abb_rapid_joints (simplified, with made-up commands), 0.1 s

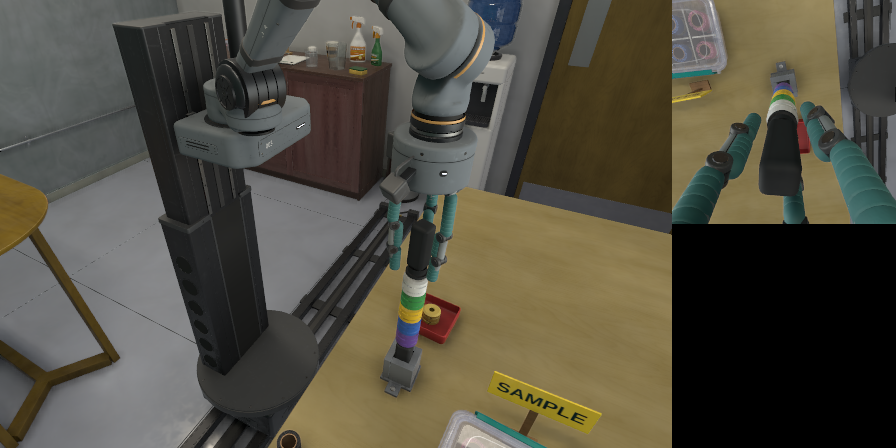R joints 37 -19 33 91 -18 66 -157, 568 -219 276, 1 -1 -100, -85 -52 -1, 50. Torso joints 870. Camera 675 -680 654, -39 73 -57, 88 47 0
MoveAbsJ [37.1,-19.2,32.7,90.6,-18.1,65.8,-157.4], v10, fine, tool0;
g_MoveTo 49.6;
Set_torso [869.7];

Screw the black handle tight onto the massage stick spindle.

g_MoveTo 28.5;
